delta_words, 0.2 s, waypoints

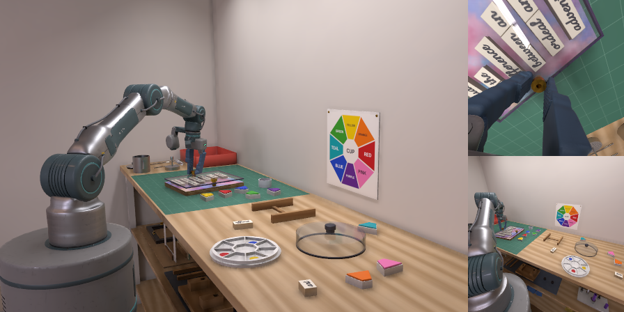R -196 364 1828, -10 99 5, -89 -11 45, 25. Base. Camera 414, -1 16 99, 100 3 0

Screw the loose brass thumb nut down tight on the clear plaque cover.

R right 9 away 6 cw 57 close 9 B500500500
